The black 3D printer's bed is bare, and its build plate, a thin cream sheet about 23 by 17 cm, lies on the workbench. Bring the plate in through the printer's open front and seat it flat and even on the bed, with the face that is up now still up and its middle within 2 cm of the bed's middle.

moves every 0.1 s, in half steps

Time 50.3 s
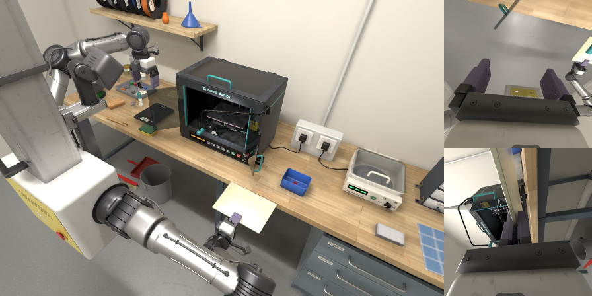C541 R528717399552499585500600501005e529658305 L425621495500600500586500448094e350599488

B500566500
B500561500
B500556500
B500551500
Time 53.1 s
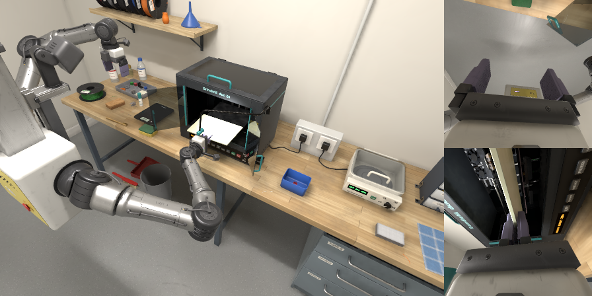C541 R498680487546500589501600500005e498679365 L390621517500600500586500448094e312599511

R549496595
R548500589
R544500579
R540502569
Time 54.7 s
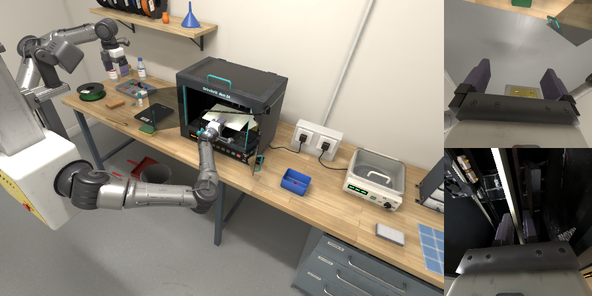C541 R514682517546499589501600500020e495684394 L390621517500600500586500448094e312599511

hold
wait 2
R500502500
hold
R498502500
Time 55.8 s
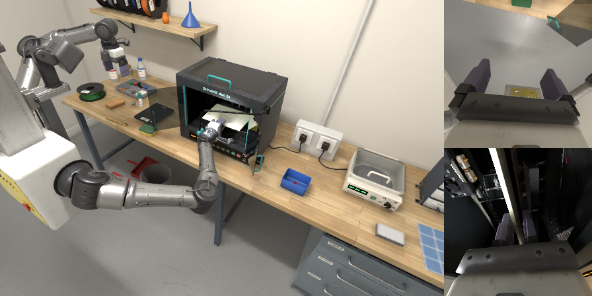C541 R513683516546499589501600500020e495685393 L390621517500600500586500448094e312599511

R477498455
R479498461
R487500478
hold
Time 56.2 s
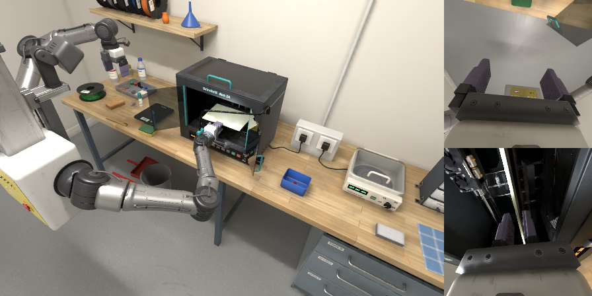C541 R509683508546501589500600499020e497684386 L390621517500600500586500448094e312599511

R500498500
R502498500500500500480
hold
R500500500
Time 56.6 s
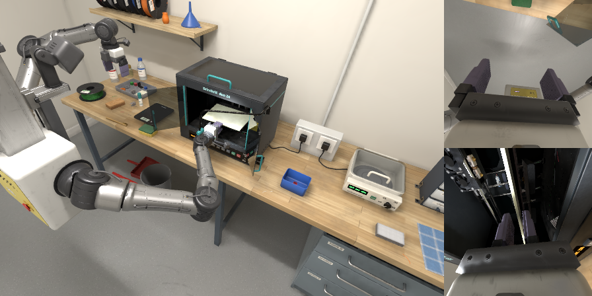C541 R509682508546501589500600499020e497684386 L390621517500600500586500448094e312599511

hold
hold
hold
R502500502
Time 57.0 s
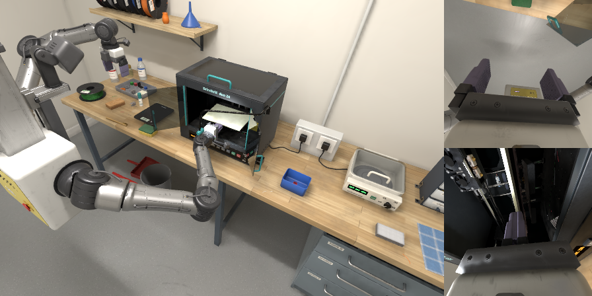C541 R509682508546501589500600499000e497684386 L390621517500600500586500448094e312599511

R506498512
R511496522
R515496530
R515500530
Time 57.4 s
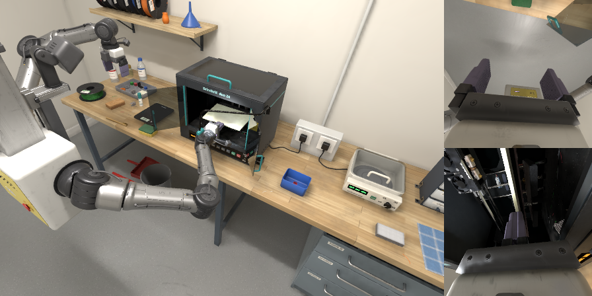C541 R511682512546501589500600499000e496684389 L390621517500600500586500448094e312599511

R515500530
R515500528
R513500524
R509500518
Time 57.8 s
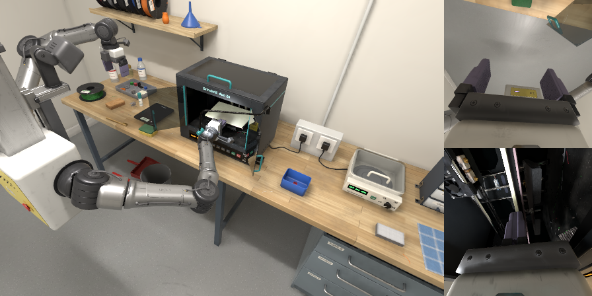C541 R514682517546501589500600499000e495684395 L390621517500600500586500448094e312599511

hold
R502500504
hold
hold
R491502482
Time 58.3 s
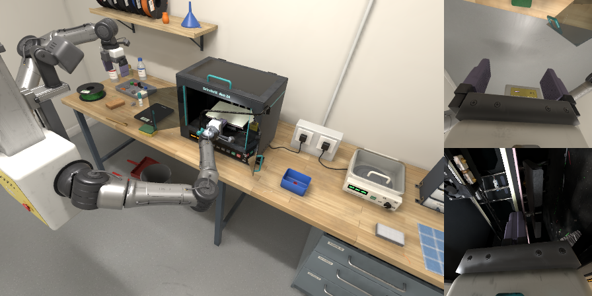C541 R515682519546501589500600499000e495684396 L390621517500600500586500448094e312599511

R479504461500500500540e509498462
R472508439500500500540e512498442
R466510427500500500540e510500432
R462510415500500500540e508500420
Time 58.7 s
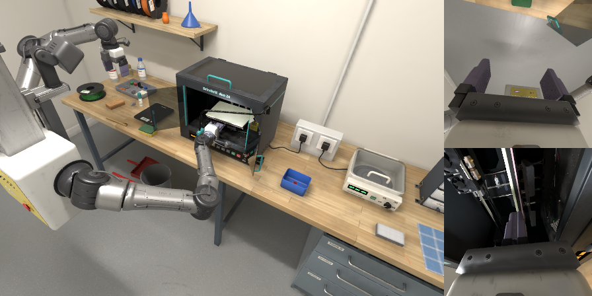C541 R510683508546501589500600499002e497684386 L390621517500600500586500448094e312599511

R461512407500500500540e506496412
R463512405500500500540e504490412
R464512411500500500540e500488422
R468512421e498486428
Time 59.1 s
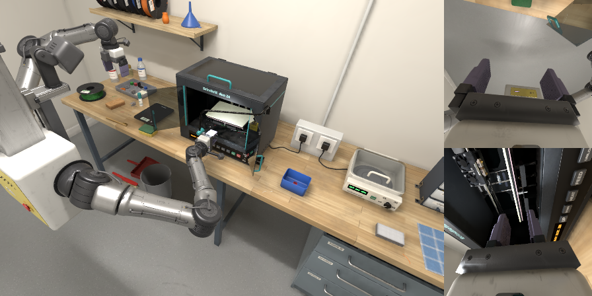C541 R502686489546501589500600499038e498682368 L390621517500600500586500448094e312599511

R472510431e498482438
R478508441
R481506451
R489504472
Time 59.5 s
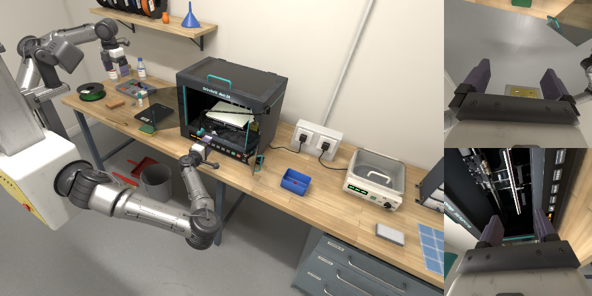C541 R497687476546501589499600499060e497679357 L390621517500600500586500448094e312599511

R496502490
hold
hold
hold
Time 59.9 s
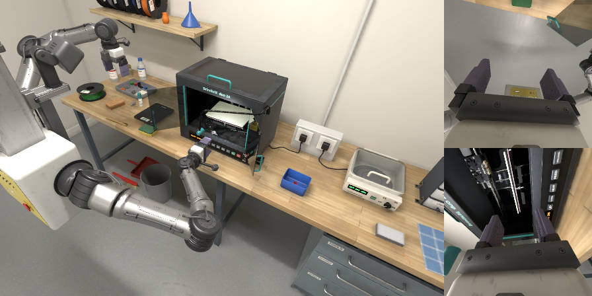C541 R496688475546501589499600499060e497679356 L390621517500600500586500448094e312599511

hold
hold
hold
hold
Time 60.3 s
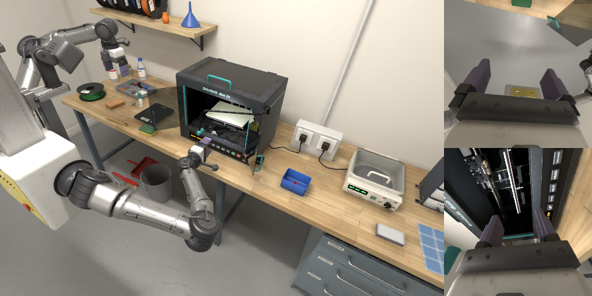C541 R496688475546501589499600499060e497679356 L390621517500600500586500448094e312599511

hold
hold
hold
hold
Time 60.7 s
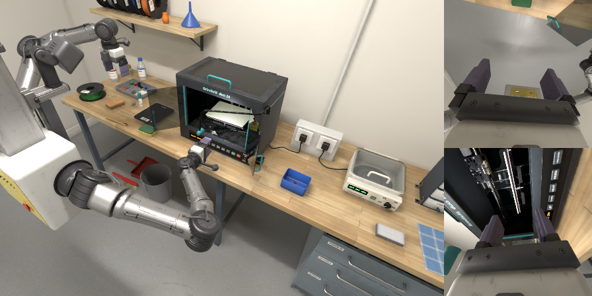C541 R496688475546501589499600499060e497679356 L390621517500600500586500448094e312599511

done
